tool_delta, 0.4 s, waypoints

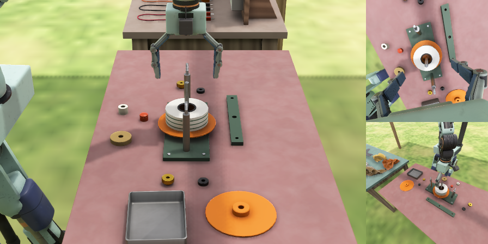R 5 638 1328, 1 100 -1, 100 -1 -2, 133. Base. Camera 805, 0 50 86, 100 1 0

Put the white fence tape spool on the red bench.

R504498605500501500500 B500500500
